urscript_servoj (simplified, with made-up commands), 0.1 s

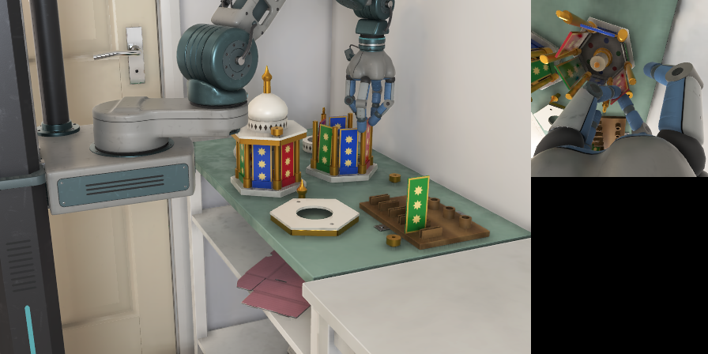R joints 21 -43 37 85 0 58 65, 631 109 897, 0 0 -100, 73 -68 0, 0, tips 0 -10 157, 64 0 158, 0 8 157, -64 0 157. Torso joints 583. Base. Camera -173 -1286 1304, 34 88 -33, 93 -37 -1
servoj([0.3622, -0.7456, 0.6538, 1.4810, -0.0004, 1.0118, 1.1335])
rq_move(255)
set_thumb([0.000, -0.010, 0.157])
set_index([0.064, 0.000, 0.158])
set_middle([0.000, 0.008, 0.157])
set_ring([-0.064, 0.000, 0.157])
set_torso([0.583])
set_base([0.000, 0.000, 0.0000])

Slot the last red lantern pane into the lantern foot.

servoj([0.3634, -0.7518, 0.6548, 1.4950, -0.0005, 0.9959, 1.1386])
set_thumb([0.000, -0.005, 0.155])
set_middle([0.000, 0.004, 0.155])
set_ring([-0.063, 0.000, 0.157])
set_base([0.000, 0.000, -0.0003])
